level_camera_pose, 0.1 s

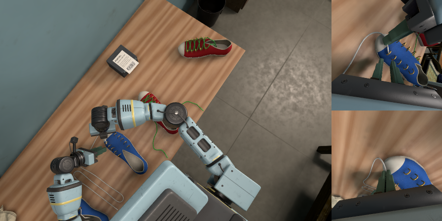R -288 1114 84, -13 95 -29, 96 19 18, 1. L -297 1108 19, 54 78 32, 84 -50 -20, 20. Base. Camera 1175, 1 98 19, 100 -1 0
R428779271487595471596519518001 L426777255554578532584450480020 B500500500

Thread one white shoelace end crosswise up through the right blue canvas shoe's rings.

R429778270478595479596525514000 L426777255553577534585450481020
